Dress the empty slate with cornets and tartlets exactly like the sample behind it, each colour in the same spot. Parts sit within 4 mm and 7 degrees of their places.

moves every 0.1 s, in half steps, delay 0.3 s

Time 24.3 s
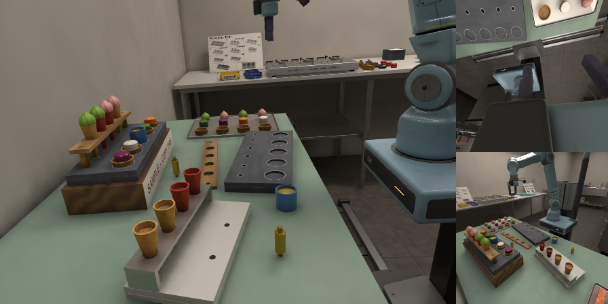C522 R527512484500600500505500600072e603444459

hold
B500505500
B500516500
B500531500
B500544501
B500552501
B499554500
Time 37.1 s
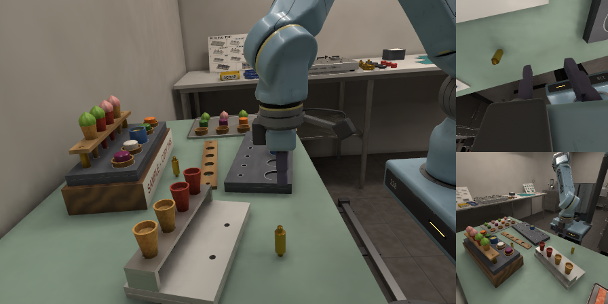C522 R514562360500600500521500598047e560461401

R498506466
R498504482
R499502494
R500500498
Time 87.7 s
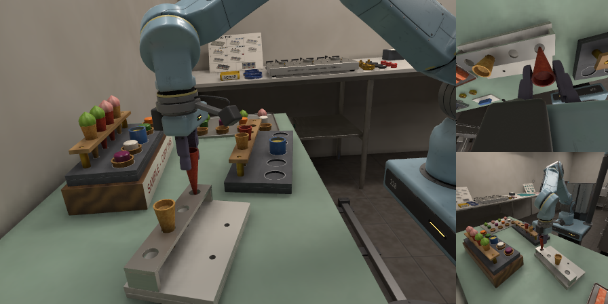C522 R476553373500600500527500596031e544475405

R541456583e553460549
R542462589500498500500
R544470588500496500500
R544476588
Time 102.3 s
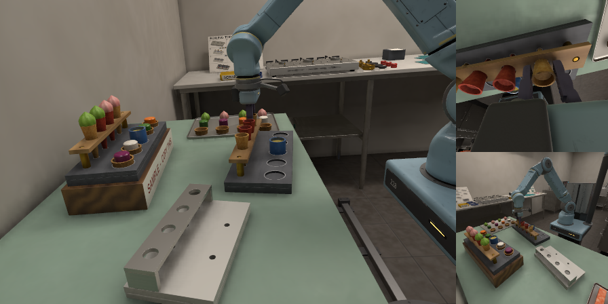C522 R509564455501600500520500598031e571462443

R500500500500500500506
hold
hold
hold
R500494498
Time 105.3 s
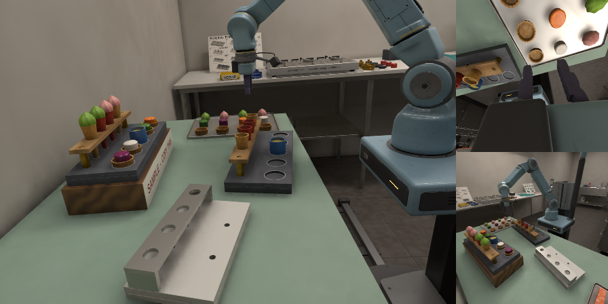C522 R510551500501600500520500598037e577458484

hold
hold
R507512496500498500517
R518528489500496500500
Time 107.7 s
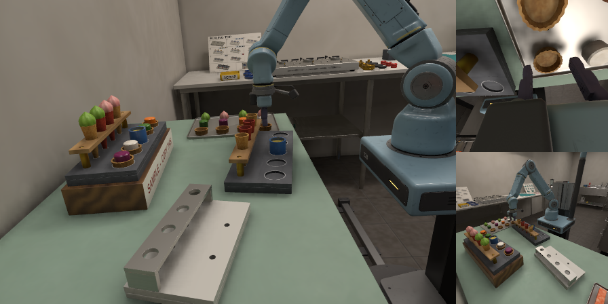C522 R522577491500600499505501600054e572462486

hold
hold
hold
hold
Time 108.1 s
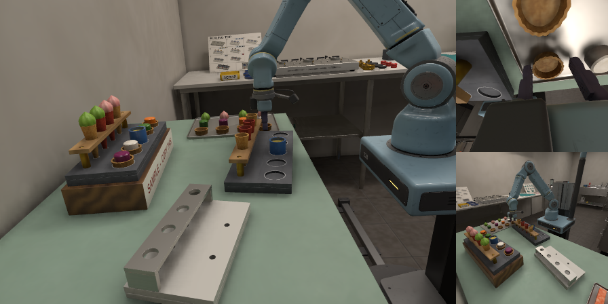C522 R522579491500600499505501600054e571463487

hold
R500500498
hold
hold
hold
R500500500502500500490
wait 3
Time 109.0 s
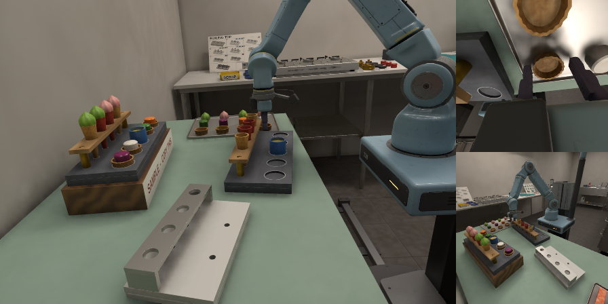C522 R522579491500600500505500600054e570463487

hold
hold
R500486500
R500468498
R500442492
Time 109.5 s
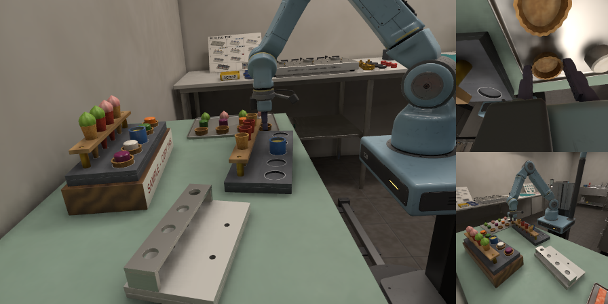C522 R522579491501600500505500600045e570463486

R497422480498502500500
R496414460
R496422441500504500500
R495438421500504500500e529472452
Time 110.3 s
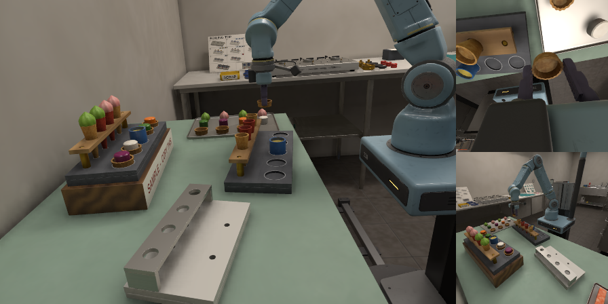C522 R521555478500600500508500600045e583452474

R493504397500504498500
R493510397500504500500
R494516399498506500500
R494522401498506500500
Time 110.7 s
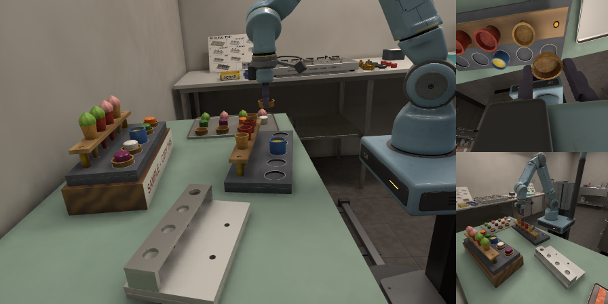C522 R519552453500600500512500599045e581450463

R494526401500504500500
R494530401500504500500
R493534403500506500500
R493540405
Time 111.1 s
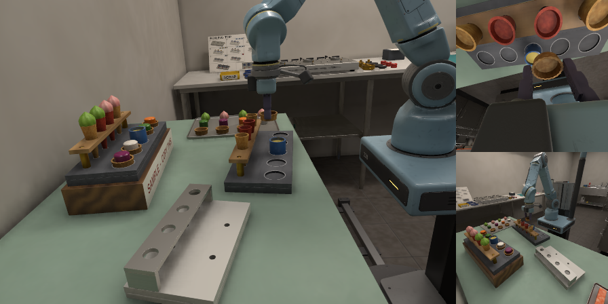C522 R517555431500600500516500599045e573453455

R495542411500502500500
R497540427
R498536441498502500500e467528467
R499528463e476522479
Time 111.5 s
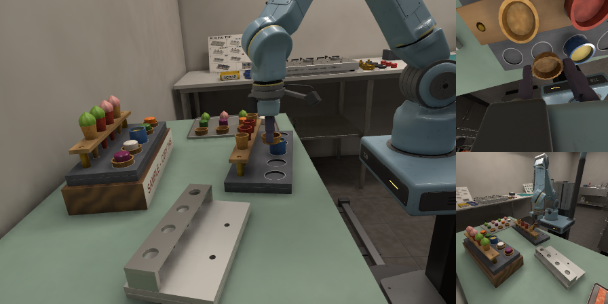C522 R516564409501600500519500598045e563459443

R499520480e485514487
R498510492500500502500e492506494
R500502498
hold
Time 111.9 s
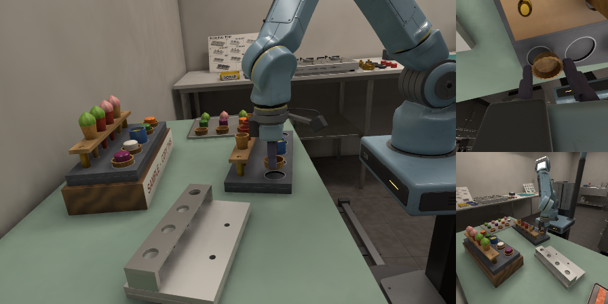C522 R515571398501600500520500598045e558464438

hold
hold
hold
hold
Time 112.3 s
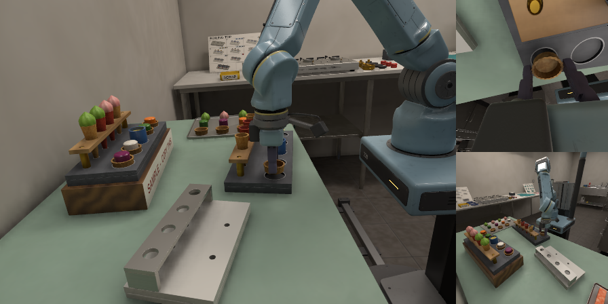C522 R515571397500600500520500598045e558464437

R501504498
R504506493
R502506493
R501508498
R499510502
R495510503
R495510503
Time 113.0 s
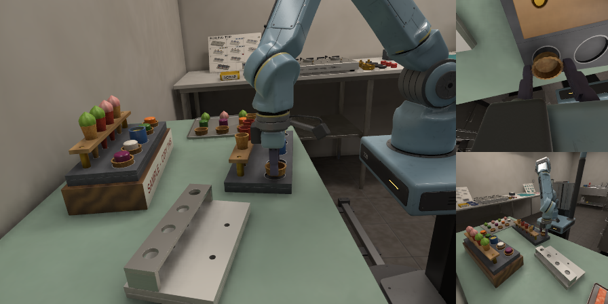C522 R515573396500600500520500598045e557464436

R498508500
hold
R500502500
hold
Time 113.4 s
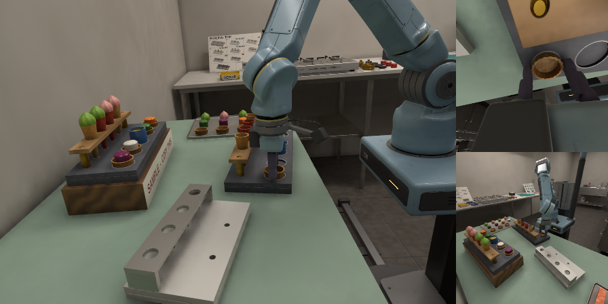C522 R515575397500600500520500598045e556465436

hold
R500500500500500500509
hold
hold
hold
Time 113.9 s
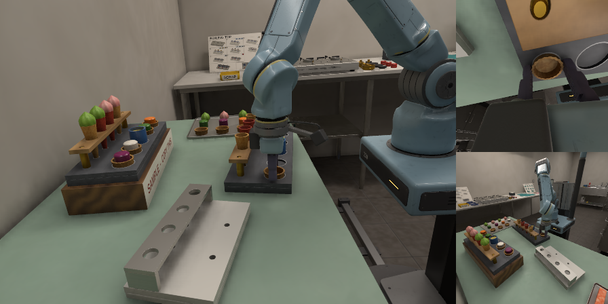C522 R515575397500600500520500598045e556466436

R500498500
R500488500
R499472504
R496454526
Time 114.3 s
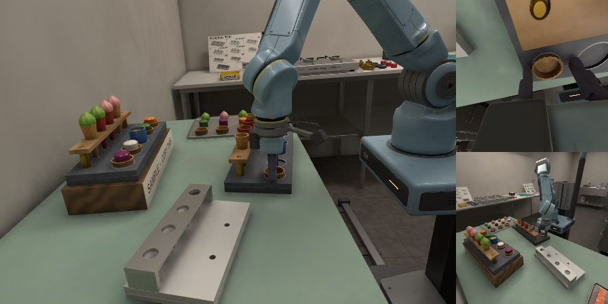C522 R515575397500600500520500598054e556466436

R494440551500498500500
R493440574500496500500
R492448584500496498500
R489456591500496498500
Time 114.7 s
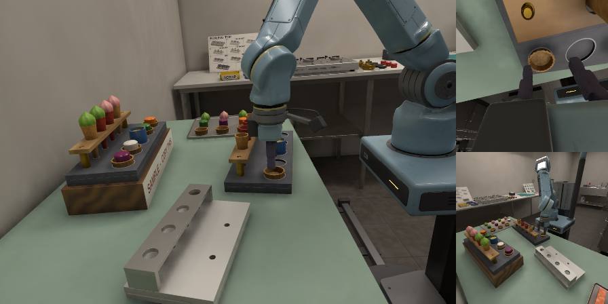C522 R514568401500600500520500598054e559463439

R490462595500496500500
R491468597500494500500
R489472599500494500500
R488478602500496500500
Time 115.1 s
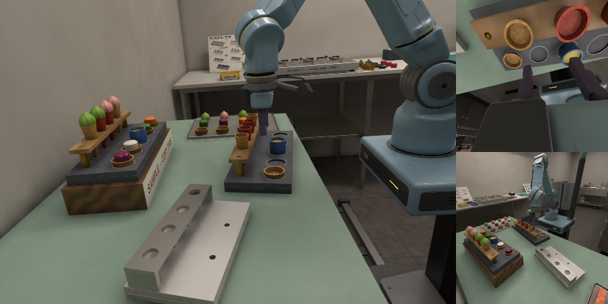C522 R512556420500600500517500599054e568456450

R488484604500496500500e518498547
R490492601500494500500e511502547
R488496602502494500500e506504544
R488504602502494500500
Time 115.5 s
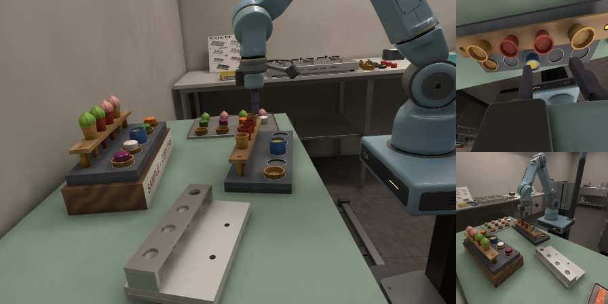C522 R510550444500600499513501599054e575453462

R490514601500496500500
R489526599500496500500
R490536593500496502500
R491552582500496502500
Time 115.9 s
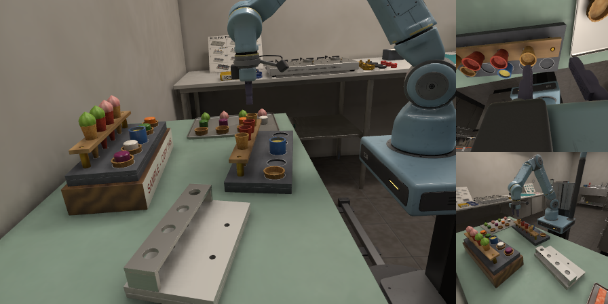C522 R508551467500600500508500600054e575455472

R493564572500496500500
R494566551
R497558532
R500542516
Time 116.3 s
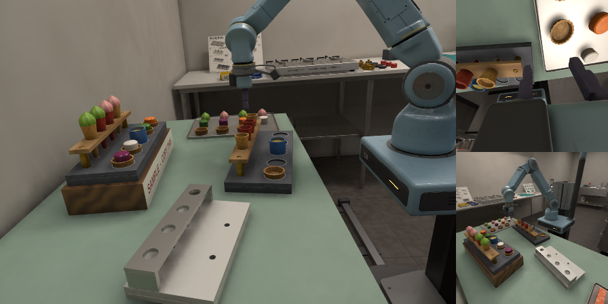C522 R507560484500600500505500600054e572459480

R498528509
R499512502
hold
R502500500
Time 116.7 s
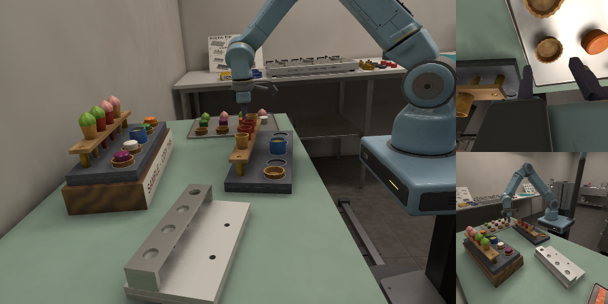C522 R506572491500600500505500600054e566466487

hold
hold
hold
hold
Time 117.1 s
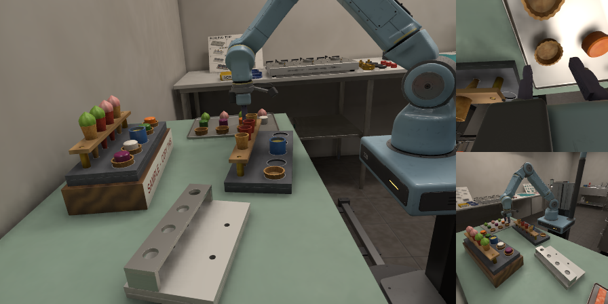C522 R506573491500600500505500600054e566466487

R497506503
R493514504
R493524504
R495528503
R497524503
R499514502
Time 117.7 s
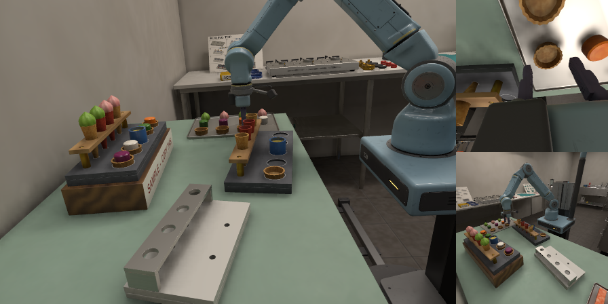C522 R505575491500600500505500600054e564468488

R499504502
hold
hold
hold
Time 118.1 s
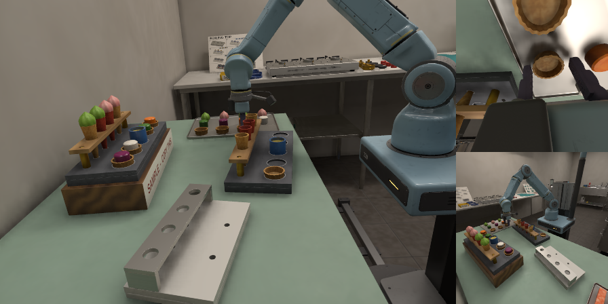C522 R505579492500600500505500600054e562470488

R500500500500500500490
hold
hold
hold
hold
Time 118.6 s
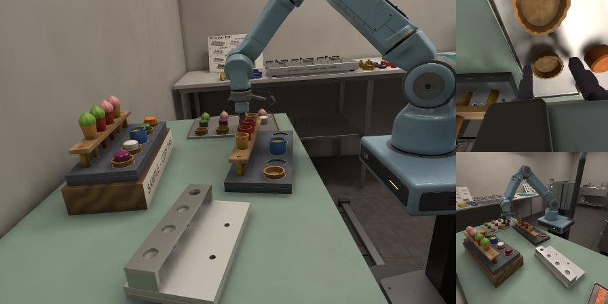C522 R504579492500600500505500600045e562470488

hold
R500486500
R501468496
R504444481e529470485
R508426463500502500500e537460473
R511422444500504500500e538454460
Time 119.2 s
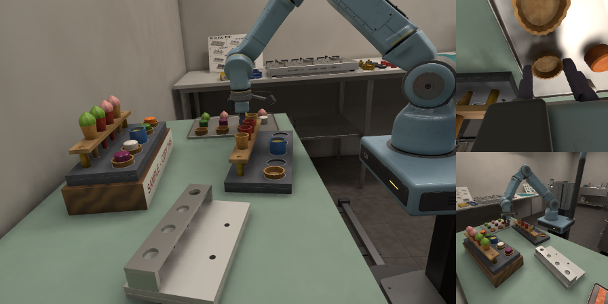C522 R504578492500600500505500600045e562470488

R515428426500504500500e535456450
R517442416500504500500e530464447
R517450409500506500500e528468448
R518460405500506498500
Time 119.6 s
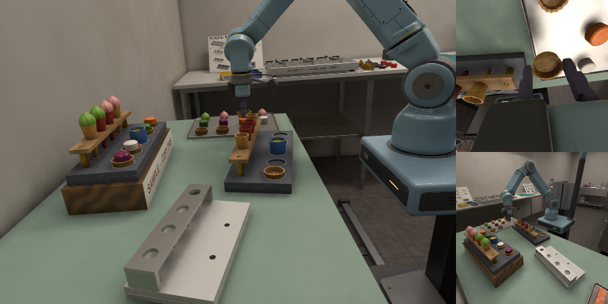C522 R506561482500600500507500600045e571459479

R518468403500506498500
R520476396500506500500
R521486398500506500500
R519498399500506498500
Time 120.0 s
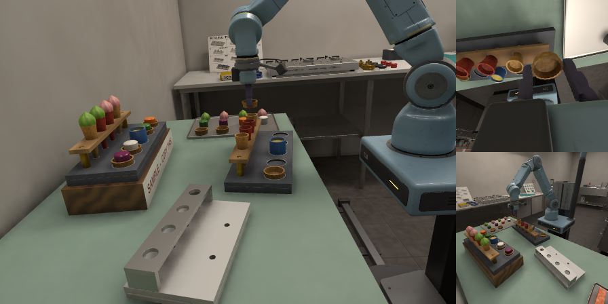C522 R510551462500600500511500599045e577453468

R519508399500506498500
R519522401500504500500
R519538407500504500500
R517558416498506500500
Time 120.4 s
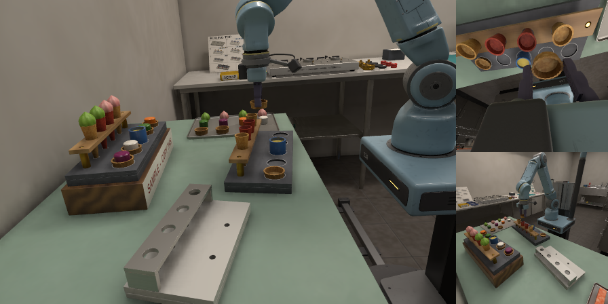C522 R514549439500600500516500599045e577451458

R513570427e452528471
R511568450500502500500
R505560470500502500500
R504546483
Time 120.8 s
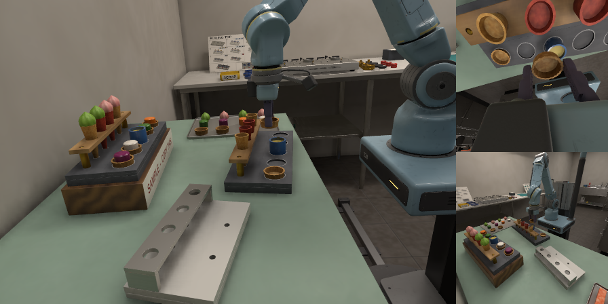C522 R517557422500600500519500598045e572454451

R502530491
R501512496
hold
hold
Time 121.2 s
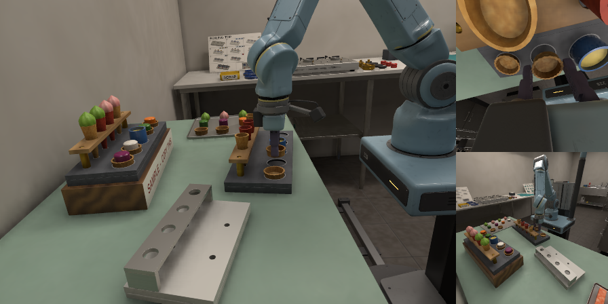C522 R518570413500600500521500598045e563459446

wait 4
R502502500
R504504499
R504506499
R502508500
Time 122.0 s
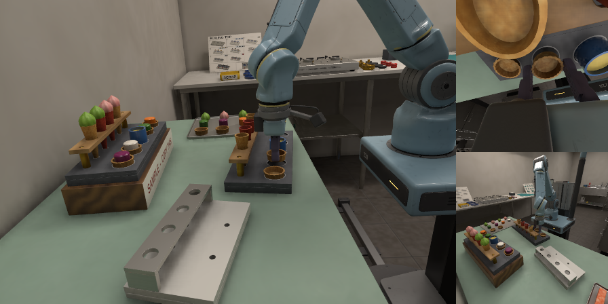C522 R519572413500600500521500598045e562460446

R499510502
R497510503
R497510503
R498508500
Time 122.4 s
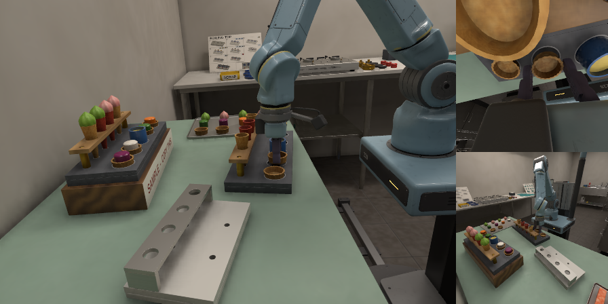C522 R519573413500600500521500598045e562460445

hold
hold
hold
R500500500500500500506
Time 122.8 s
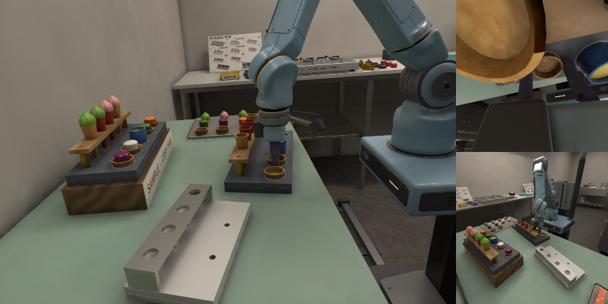C522 R518575413500600500521500598045e560462445

hold
hold
hold
R500494498
R499482496
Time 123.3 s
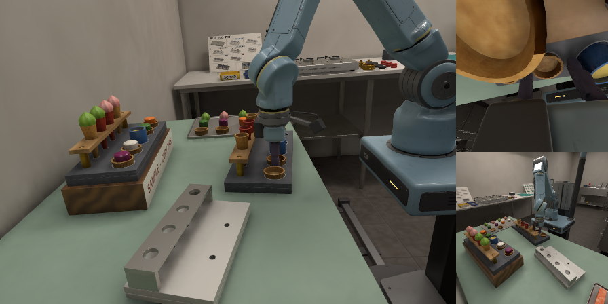C522 R518575413500600500521500598051e560462445

R500460498
R499432502
R492420518
R484420537500498500500
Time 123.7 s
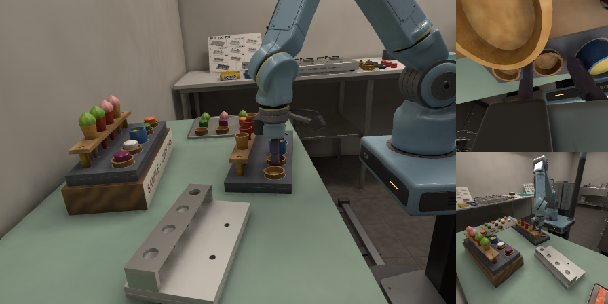C522 R518572413500600500521500598051e561461445

R475430558500496500500
R470450573500494500500
R465468587500494498500
R464484591500496498500e497504546
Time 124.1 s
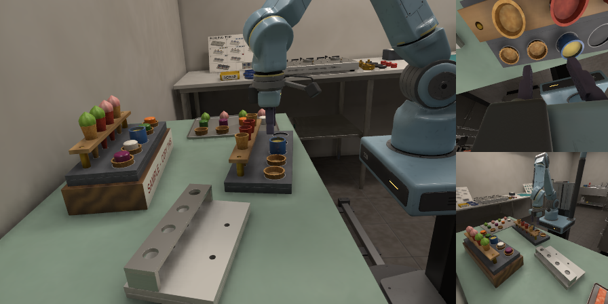C522 R515554420500600500519500598051e573453451

R463494593500496500500
R461504594500494500500
R462510589500494500500
R463516591500494502500
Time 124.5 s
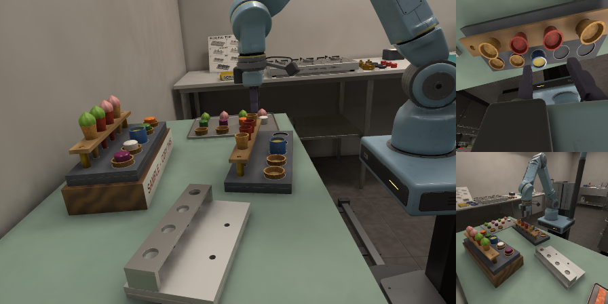C522 R509549438500600500516500599051e574453458

R464522591500494502500
R463528591500494500500
R462532589500494500500
R465538587500496500500
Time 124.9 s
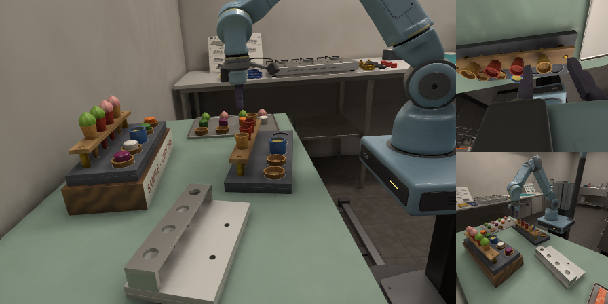C522 R501551458500600500511500599051e570457467

R466544582500496500500e469542551
R467548578502496501500e469546549
R473550568500496502500
R480548552
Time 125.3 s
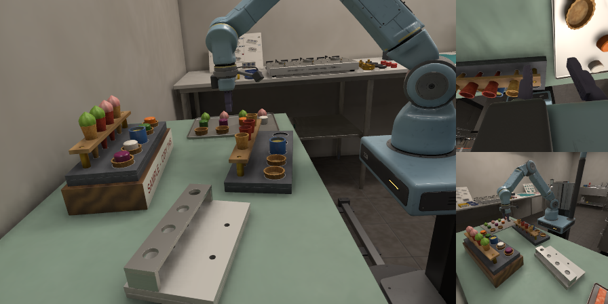C522 R493559478501600499507501600051e563464478

R486540534
R492528518
R496516509
hold
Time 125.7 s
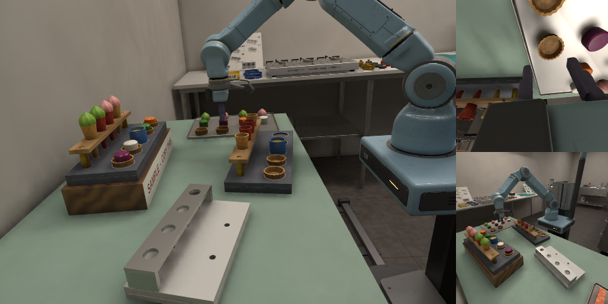C522 R488571492500600499505501600051e556475488

hold
hold
R500500500
hold
hold
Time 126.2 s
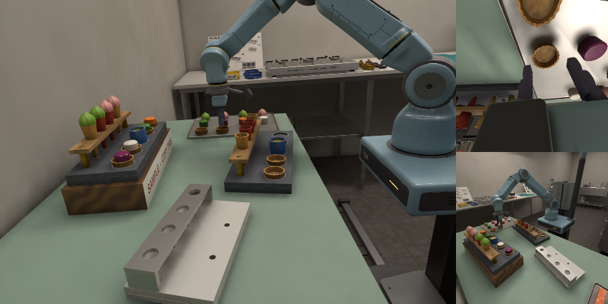C522 R487573493500600500505500600051e555477489

hold
R500508498500500500503
R499516496
R500524498
R500526500
R499520502
R499512502
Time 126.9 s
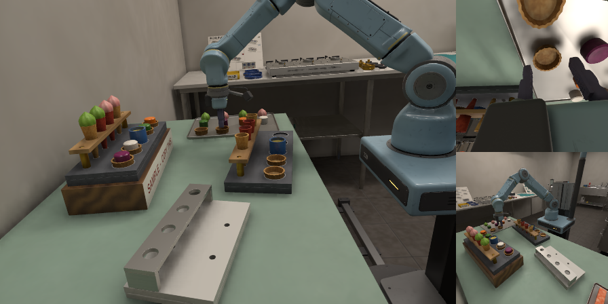C522 R487576492500600500505500600054e554478489

R500506502
hold
R500500500
hold
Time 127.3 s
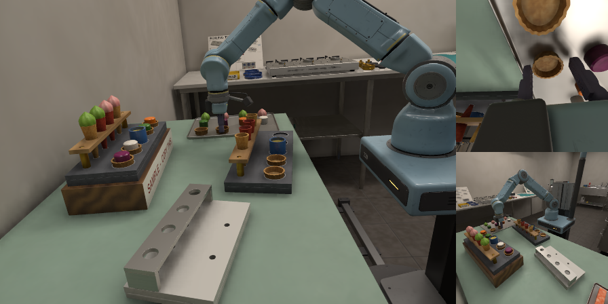C522 R487579493500600500505500600054e553480490

R500500500500500500490
R500500500
hold
hold
hold
